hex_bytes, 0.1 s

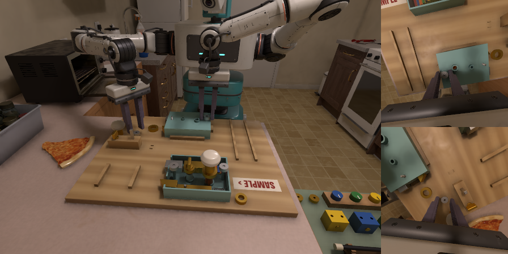R -192 380 595, 0 100 0, -66 0 -75, 34. L 60 356 639, 0 100 0, -99 0 13, 27. Base. Camera 1331, 0 53 85, 100 0 0

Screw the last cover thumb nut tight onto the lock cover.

800800800800800800BB2800800800803804556C90800800800
